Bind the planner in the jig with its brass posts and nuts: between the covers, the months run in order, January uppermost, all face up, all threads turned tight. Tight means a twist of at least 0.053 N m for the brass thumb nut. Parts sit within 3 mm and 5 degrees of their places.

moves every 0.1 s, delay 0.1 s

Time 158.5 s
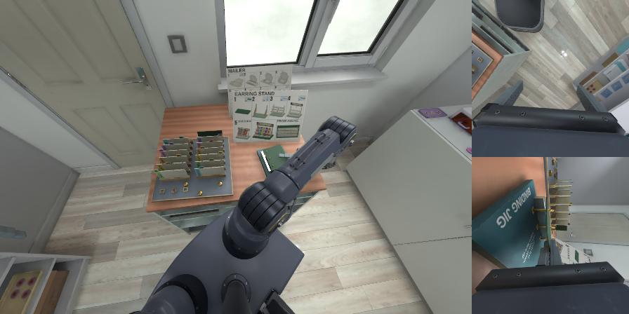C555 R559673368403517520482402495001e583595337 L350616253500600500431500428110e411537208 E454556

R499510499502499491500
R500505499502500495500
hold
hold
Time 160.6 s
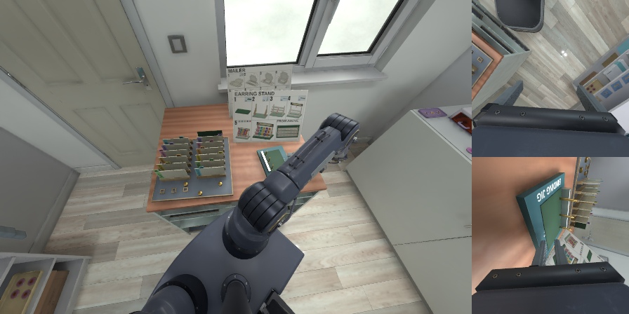C555 R575678372413544521452413487015e583591336 L350616253500600500431500428110e411538208 E454556

R464487497509489491500
R451485495509486493500
R448485493509486493500
R447485493510486493500
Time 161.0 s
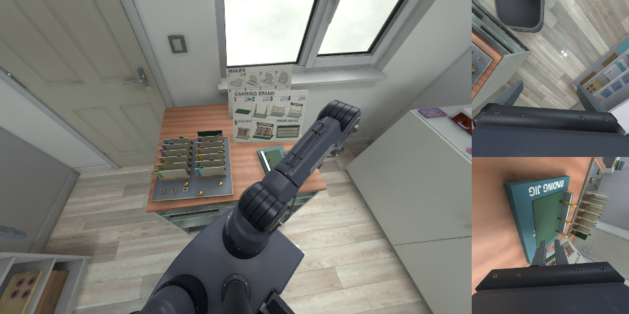C555 R564673372417554515444423470015e576578338 L350616253500600500431500428110e411538208 E454556

R446484493510485493500
R446484493510485493500
R448485493509486494500
R448485494509486494500
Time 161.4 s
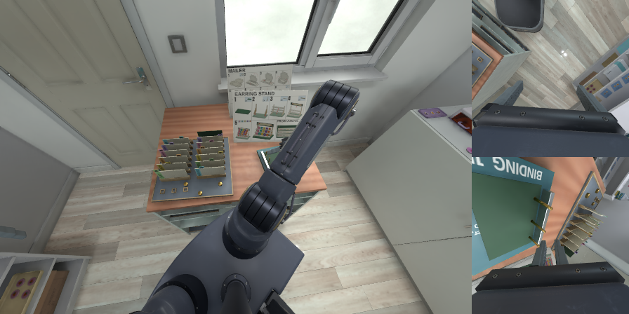C555 R542667370421561506446435448015e564563336 L350616253500600500431500428110e411537208 E454556

R447485494509486493500
R448485494510486493500
R449485494510486493500
R448484494510486493500
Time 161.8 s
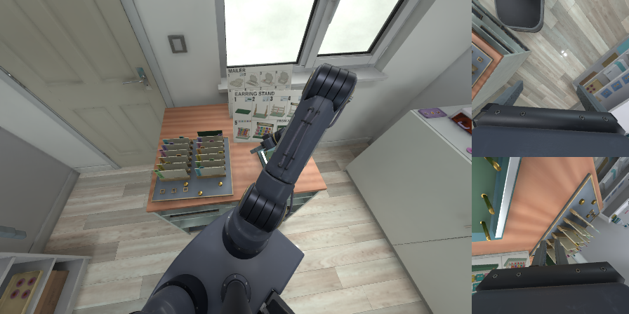C555 R520662367427568499452448429015e554552333 L350616253500600500431500428110e412538208 E454556

R450485494509486494500
R453487494509486494500
R455489495510485493500
R458490496510485493500
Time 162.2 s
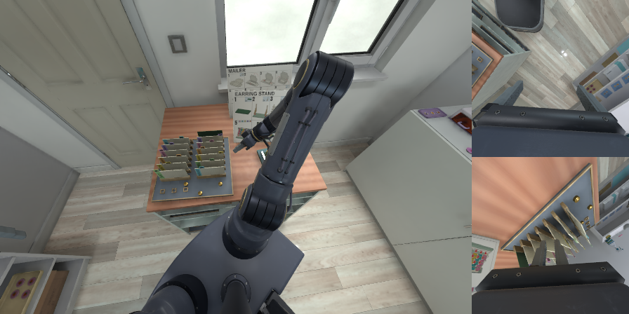C555 R501656365433574495463461416015e546545328 L350616253500600500431500428110e412537208 E454556

R463492497510486493500
R467494496510486493500
R471497496510486493500
R474498497510485493500
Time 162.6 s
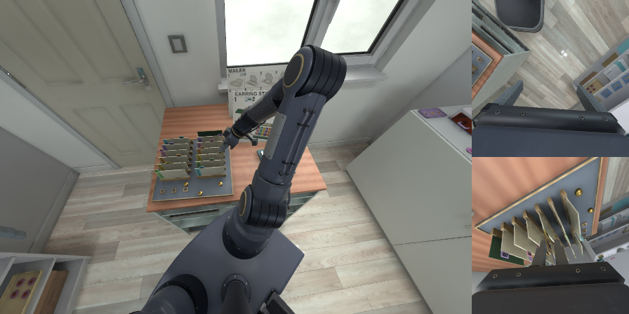C555 R482653364444583494481480404015e540542327 L350616253500600500431500428110e412537208 E454556

R476499498510485493500
R479501498510485493500
R483504499509488495500
R490508499505493497500
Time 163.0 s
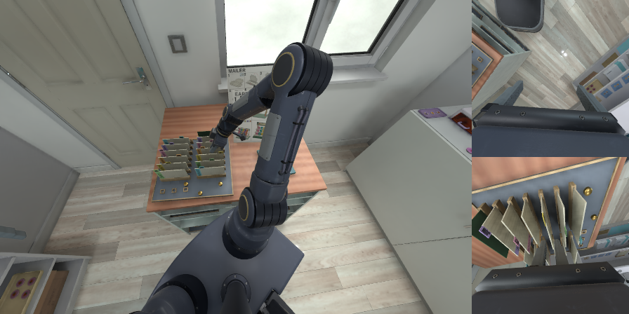C555 R471653363455589495502495400015e534542328 L350616253500600500431500428110e412537208 E454556

R496509499502496498500
hold
hold
R501499499
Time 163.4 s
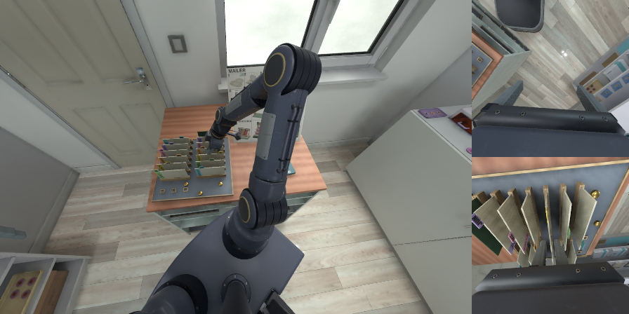C555 R468656363458591496510500400015e531543331 L350616253500600500431500428110e412537208 E454556

hold
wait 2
R502500500
hold
hold
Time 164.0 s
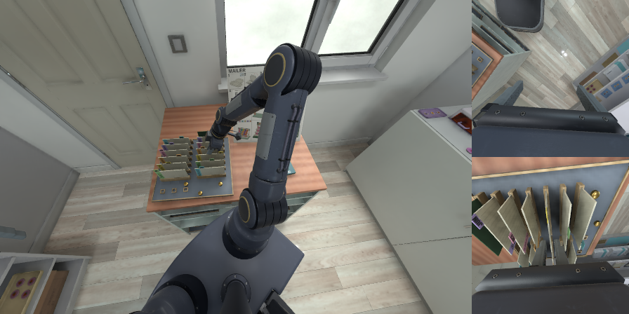C555 R469656363458591496509500400015e531543331 L350616253500600500431500428110e412537208 E454556

hold
R500506499
R500514499
R501523499
R501528499
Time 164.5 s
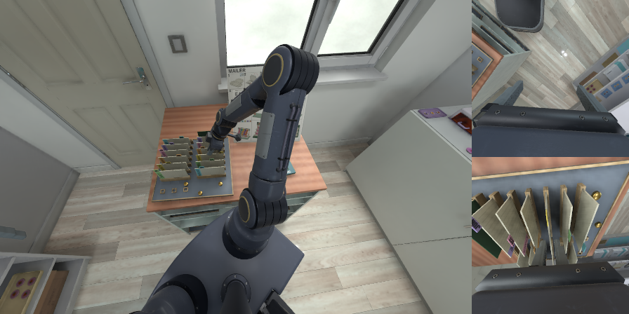C555 R469659363458591496509500400015e530544333 L350616253500600500431500428110e412537208 E454556

R501525499
R500518499
R500509499
R501502500501500500500
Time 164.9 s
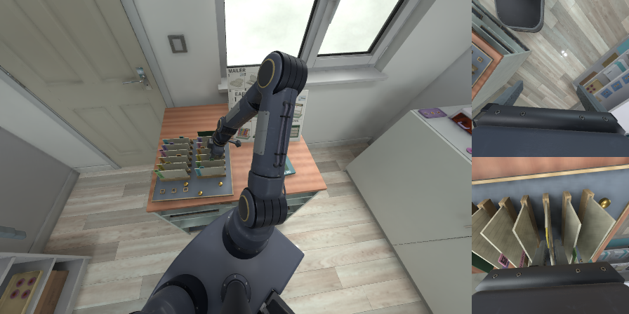C555 R469669363458591496509500400015e529550340 L350616253500600500431500428110e412537208 E454556

hold
R501499499
R500500499500500500484
hold
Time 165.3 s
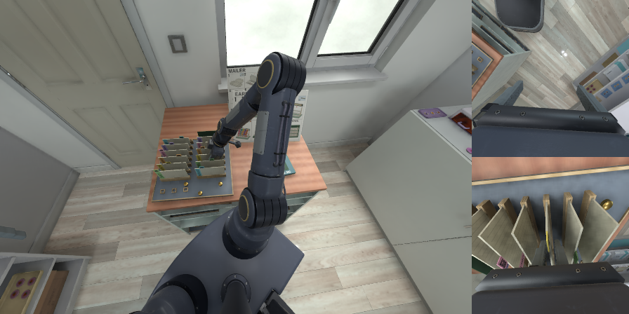C555 R469670363458591496509500400015e529551341 L350616253500600500431500428110e412537208 E454556

hold
R501499499
hold
hold
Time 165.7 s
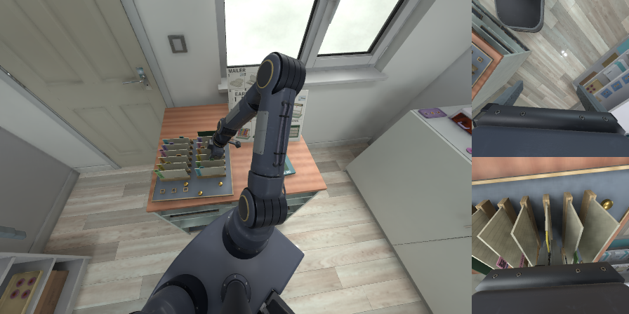C555 R469670363458591496509500400002e528551341 L350616253500600500431500428110e412537208 E454556

hold
R501493499
R501486499
R501474499
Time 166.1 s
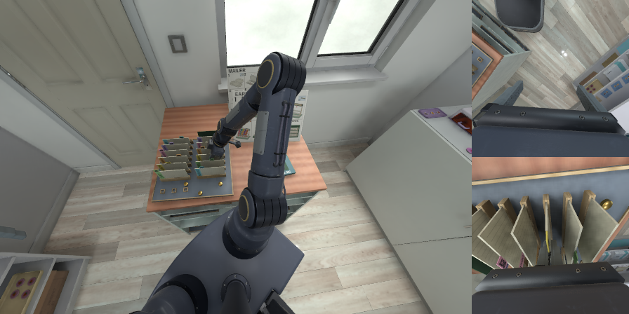C555 R469669363458591496509500400002e529550340 L350616252500600500431500428110e412537208 E454556

R503466499499501501500
R510470499496504503500
R518481500492507506500
R525493500490509508500
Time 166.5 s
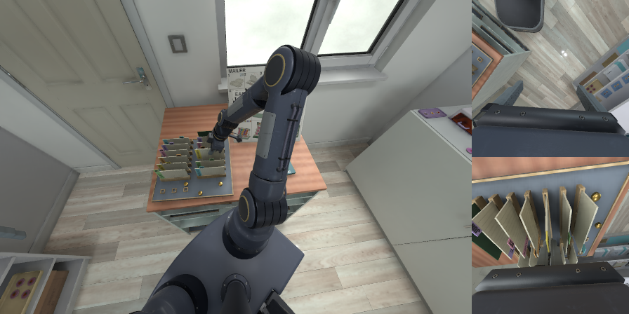C555 R471657363456590496507498400002e532544332 L350616253500600500431500428110e412537208 E454556

R530500500488510509500
R531503499488511509500e516505503
R532503500488512509500
R531503499487512509500
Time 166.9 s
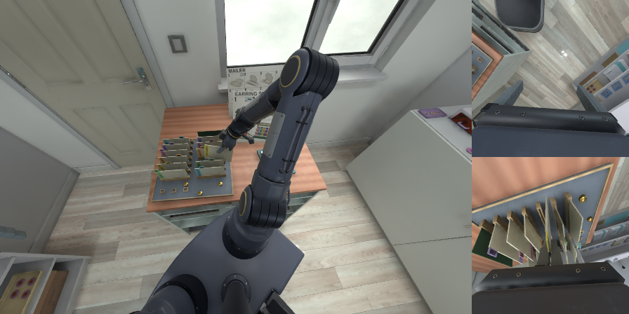C555 R482656363445582489493482402002e541545331 L350616253500600500431500428110e412537208 E454556

R532503500487511509500
R532503500488511509500
R531503500488511509500
R531502500487511508500
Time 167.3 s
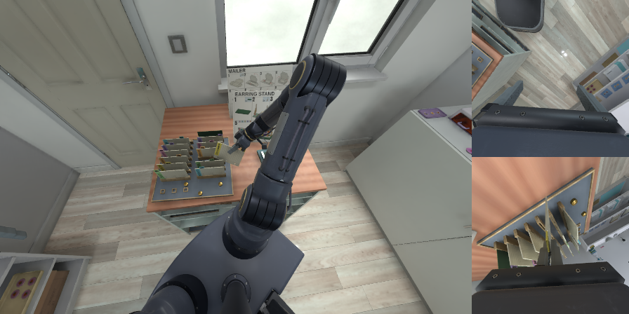C555 R495658363432572485481463409002e547549333 L350616253500600500431500428110e412537208 E454556

R531502500487511508500
R532502501488512509500
R532503501488512509500
R531503501488511509500
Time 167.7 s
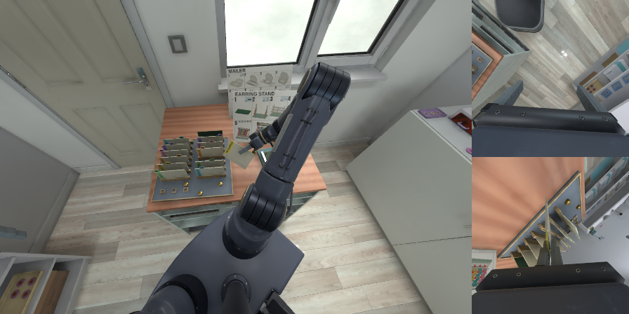C555 R508659364421560485472444422002e554555336 L350616253500600500431500428110e412538208 E454556

R532502501487511509500
R531502501487511509500
R532502501487512509500
R533503501488512509500
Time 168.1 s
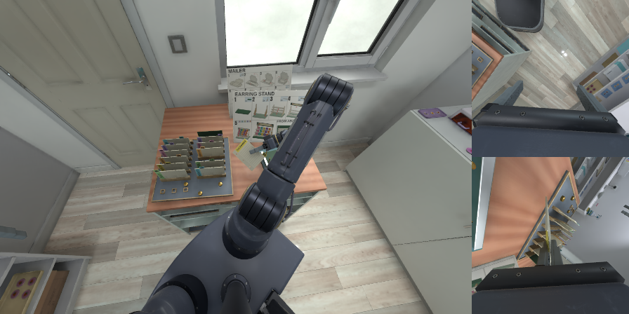C555 R521660365412546489469427439002e562563338 L350616253500600500431500428110e411538208 E454556

R532502502488511509500
R532502502488511509500
R532502502488512509500
R532502501488512509500
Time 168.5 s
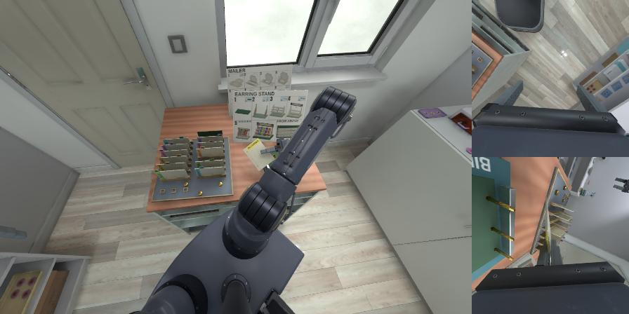C555 R535662366406533497471414459002e570572339 L350616253500600500431500428110e411538208 E454556

R533502502488512509500
R533502502488511509500
R533503502488511509500
R529504502489510508500
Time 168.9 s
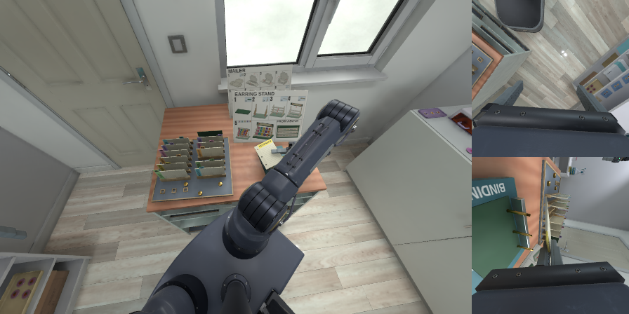C555 R547662367403522507476406477002e577582338 L350616253500600500431500428110e411538208 E454556

R524506502491509507500
R516509501494506504500
R508511500497503502500
R502509499
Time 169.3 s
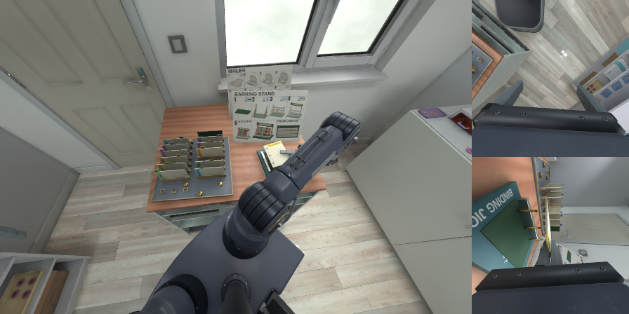C555 R559666368403513518486401496002e583591336 L350616253500600500431500428110e411538208 E454556

R500506499
R500503499
hold
hold
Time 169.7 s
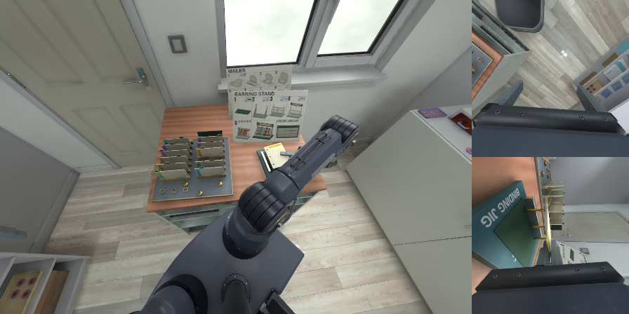C555 R560669369403513519486401497002e584594336 L350616253500600500431500428110e411538208 E454556

hold
hold
hold
R499499498
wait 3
R500501499
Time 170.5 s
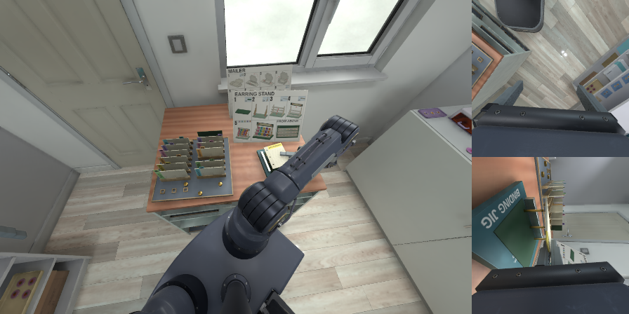C555 R560669368403513519486401497002e584594336 L350616253500600500431500428110e411538208 E454556

R500504500
R500508500
R500510499500500498500
R499513498502500493500
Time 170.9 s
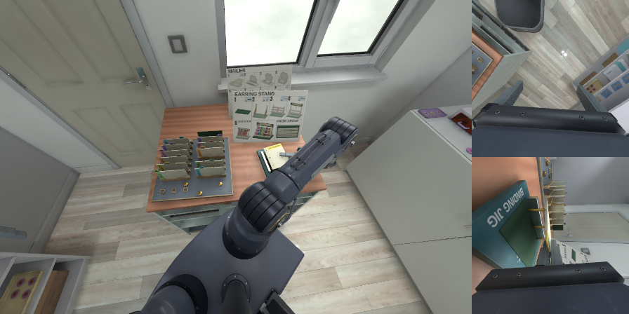C555 R560672369403513519486401497002e584595336 L350616253500600500431500428110e411538208 E454556

R499514498503500489500
R499512498503500489500
R499509499502500491500
hold
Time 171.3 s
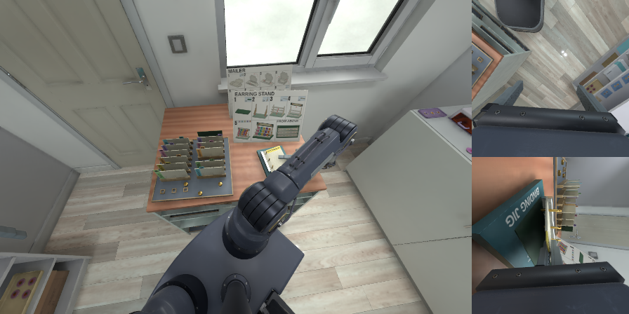C555 R559677368405526520472404493002e583594337 L350616253500600500431500428110e411538208 E454556

R500501499
hold
hold
R500499499500500500513
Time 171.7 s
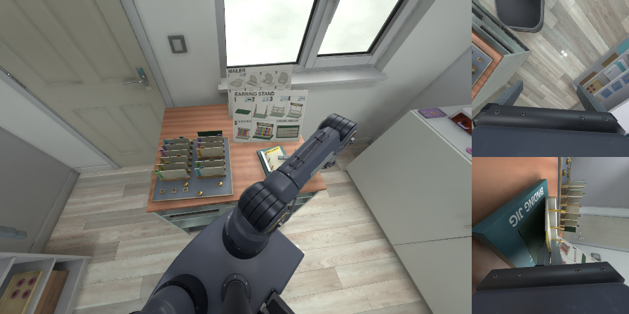C555 R559678368406528520470405493002e582593337 L350616253500600500431500428110e411538208 E454556

hold
hold
hold
hold
hold
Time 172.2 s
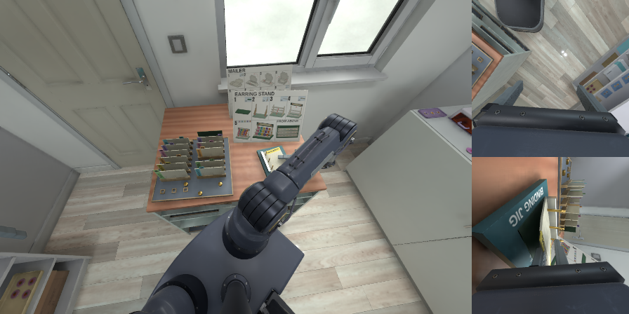C555 R559678368406528520470405493015e582593337 L350616253500600500431500428110e411538208 E454556

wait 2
R501499499501500499500
R506499501501500498500
R513499503501500496500
R525499505502500492500
R536498507503500488500
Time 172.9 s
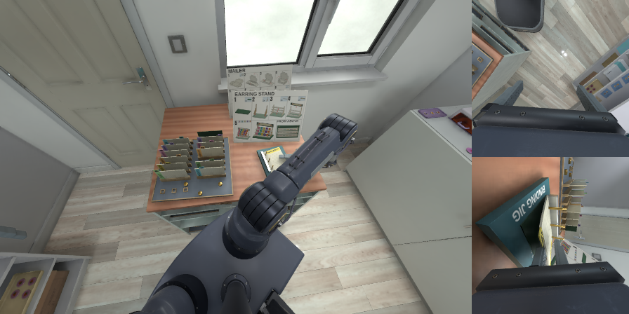C555 R562678369407531520467406492015e582593337 L350616253500600500431500428110e411538208 E454556

R540498508504500486500
R534498508505499486500
R507495504506496488500
R478492499507492491500
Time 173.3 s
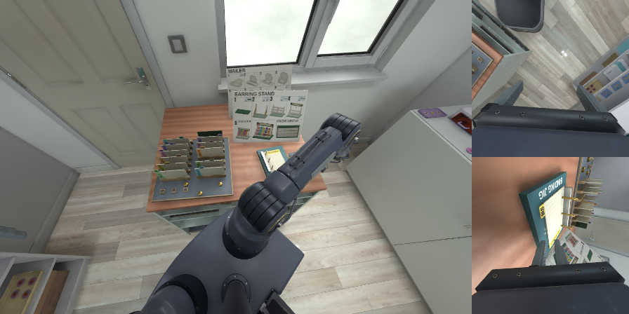C555 R577678373414546521451414486015e583591336 L350616253500600500431500428110e411538208 E454556

R457491496508489493500
R449490494508488494500
R445489493508487494500
R446489493508488494500
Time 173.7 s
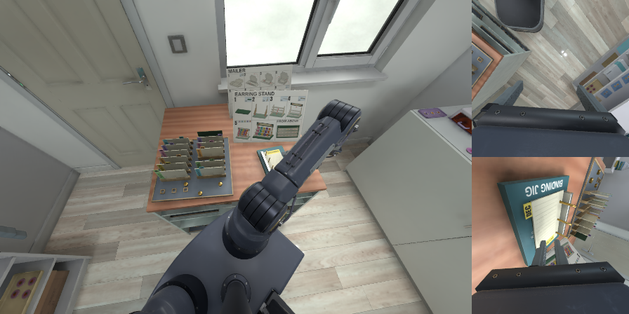C555 R565675372417553516445422472015e575578337 L350616253500600500431500428110e411538208 E454556

R447490493509488494500
R447490493509487494500
R447490494508487494500
R447490494508488494500
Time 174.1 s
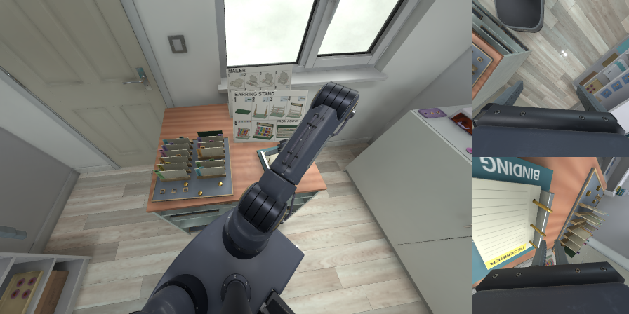C555 R539670369420560508445433450015e566565337 L350616253500600500431500428110e411538208 E454556

R447490493508488494500
R447489493508487494500
R447489494508487494500
R448490494509488495500
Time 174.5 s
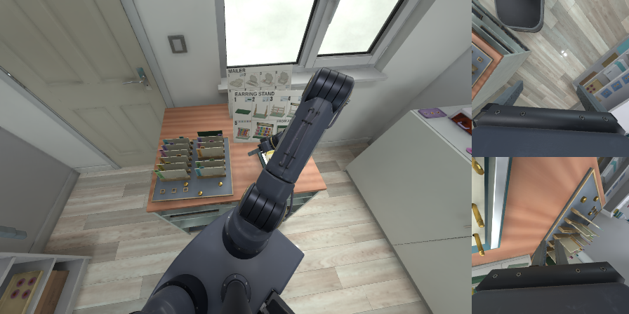C555 R517667367425566501450444434015e556556336 L350616253500600500431500428110e411538208 E454556

R448490494509488495500
R448490494508488494500
R447490494508488494500
R448490495508488494500
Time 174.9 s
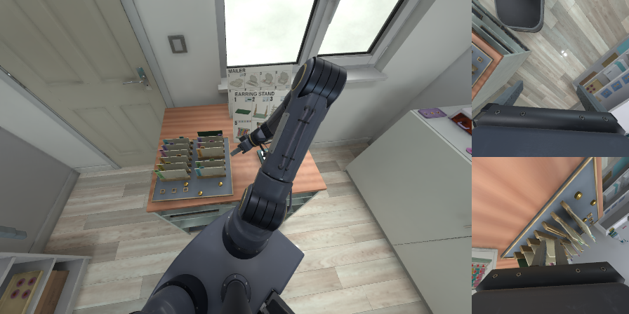C555 R494663365431572496459457419015e547550334 L350616253500600500431500428110e412537208 E454556

R449490495508488494500
R448490495509488494500
R448490495509488495500
R449490495508488495500
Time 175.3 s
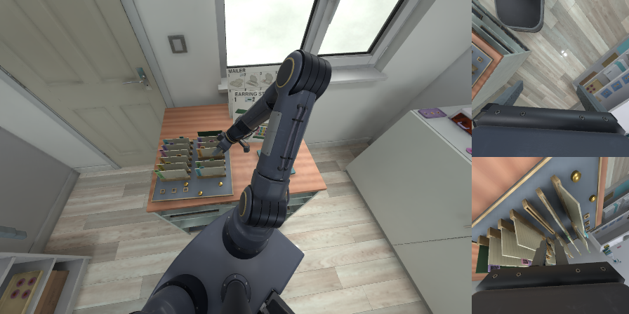C555 R472659363439579494472471408015e537547335 L350616253500600500431500428110e412537208 E454556

R449490495508488494500
R448490495509487494500
R447490495509487494500
R449490495508488494500
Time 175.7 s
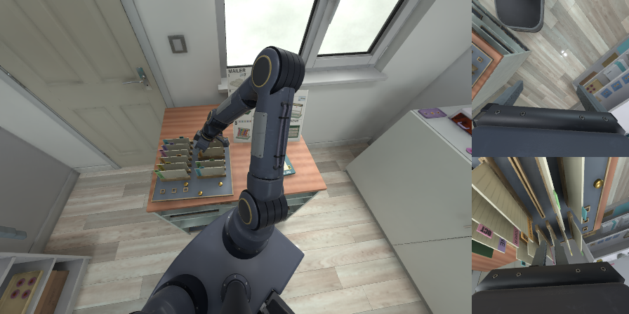C555 R450655361447585493488485402015e523546335 L350616253500600500431500428110e412537208 E454556

R450491495508489495500
R453493495508489495500
R464500496506491496500
R476506498504494497500
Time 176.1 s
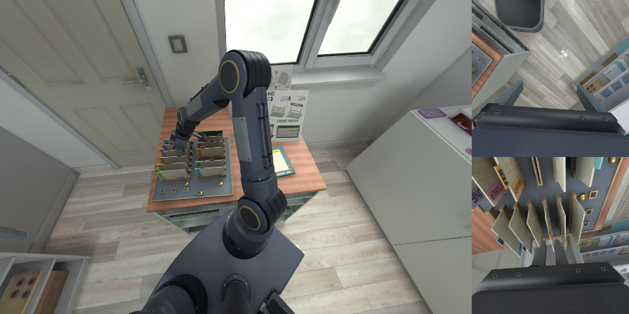C555 R429652359455589495504497400015e505546333 L350616253500600500431500428110e412537208 E454556

R489511499
R497511499e490506502
R501507499
hold
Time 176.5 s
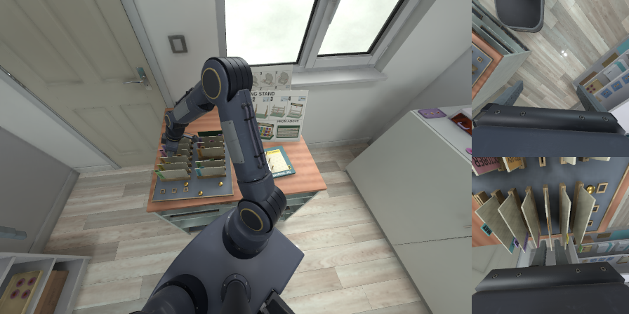C555 R422656359458591496509500400015e497549333 L351616252500600500431500428110e412537208 E454556

hold
hold
R501499500
R502499501
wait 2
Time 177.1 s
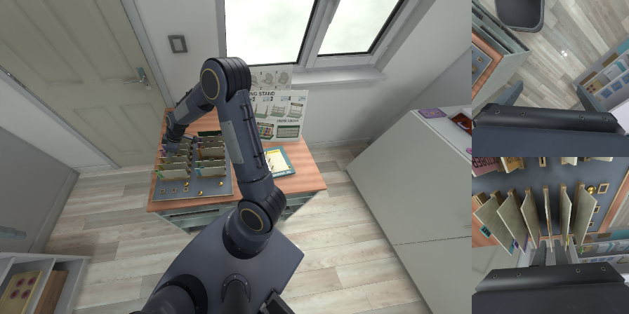C555 R422656359458591496509500400015e497549333 L350616252500600500431500428110e412537208 E454556

hold
R501506499
R501514499
R501523500
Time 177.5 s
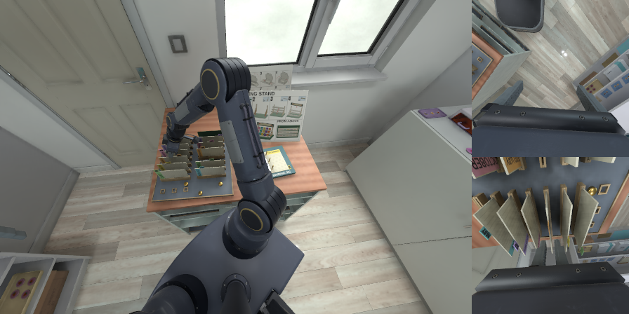C555 R423658359458591496509500400015e497549334 L350616253500600500431500428110e412537208 E454556

R501528500
R501526500
R501518499
R501509499
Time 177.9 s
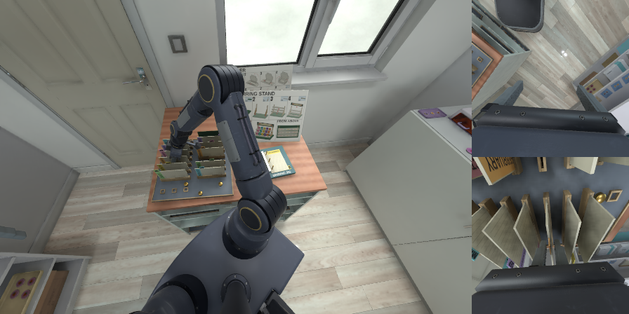C555 R423668359458591496509500400015e493555338 L350616252500600500431500428110e412537208 E454556

hold
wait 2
R501499500501500500484
hold
hold
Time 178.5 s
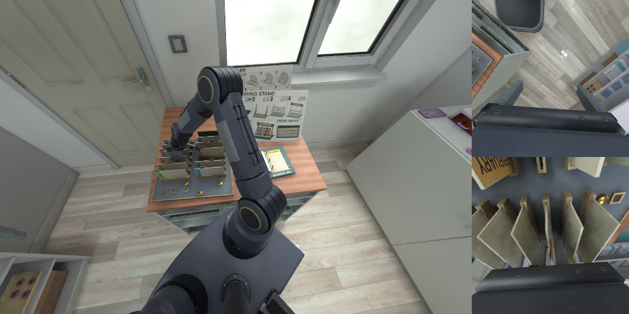C555 R423670359458591496509500400015e493556339 L351616252500600500431500428110e412537208 E454556

hold
hold
hold
hold
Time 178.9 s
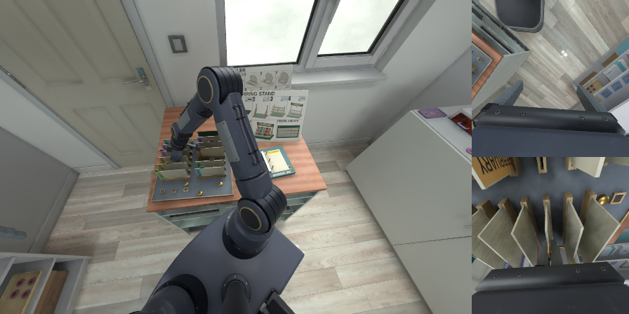C555 R423670359458591497509501400002e492556339 L350616252500600500431500428110e412537208 E454556

hold
R501493499
R501485499
R501472500
R501461500
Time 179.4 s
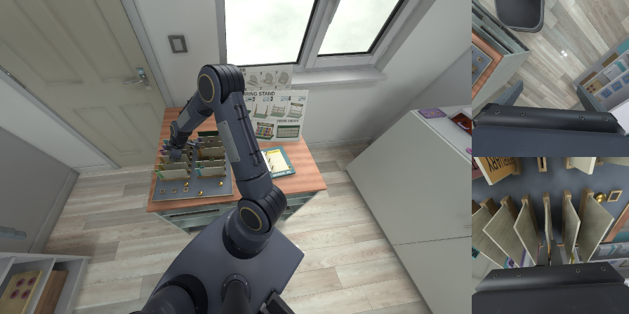C555 R423666359458591497509501400002e493554338 L351616252500600500431500428110e412537208 E454556

R503454500499500501500
R507453501498501501500
R516460503495504503500
R525470505493506505500
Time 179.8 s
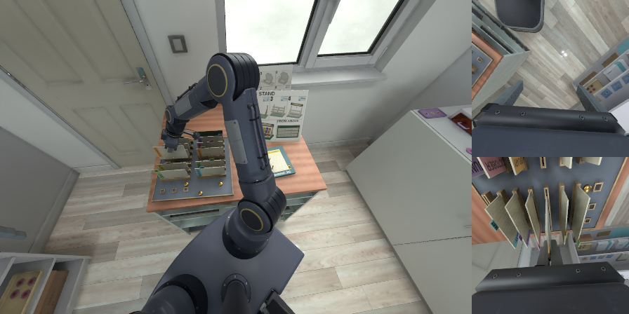C555 R424647359457590496508499400002e501546331 L351616252500600500431500428110e412537208 E454556

R536482507491508507500
R543488509489510508500
R548492510487512509500
R548492510487512509500e533498497
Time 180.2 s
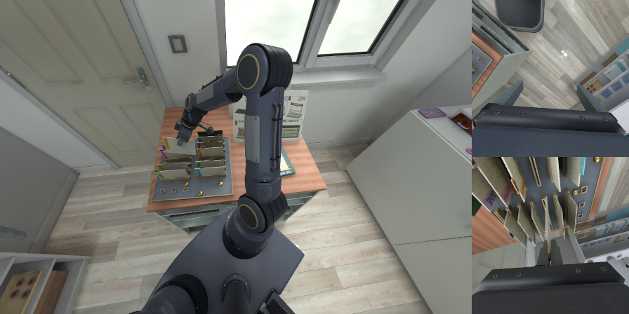C555 R440640363447584490495485401002e516542330 L350616252500600500431500428110e412537208 E454556

R548492509487511509500e528498495
R546492509487511509500e524499496
R547493511488512509500
R547493511488511509500
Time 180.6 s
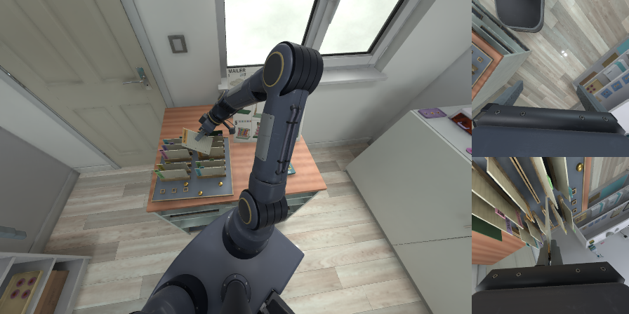C555 R459637367434573485482465408002e530541328 L350616253500600500431500428110e412537208 E454556

R548494510487511509500
R547496508487511509500
R547499507488512509500
R548502505488512509500
